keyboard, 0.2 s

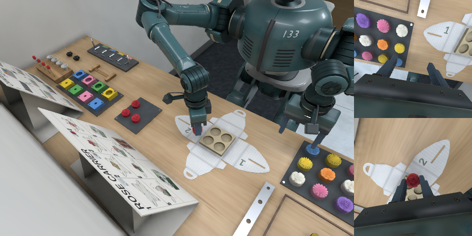R 12 597 462, 1 100 0, -9 0 100, 33. L 292 540 366, 0 100 -1, -77 1 64, 79. Base. Camera 659, -7 76 65, 100 9 0

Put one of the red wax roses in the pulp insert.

R> d35 f4 s25 x6
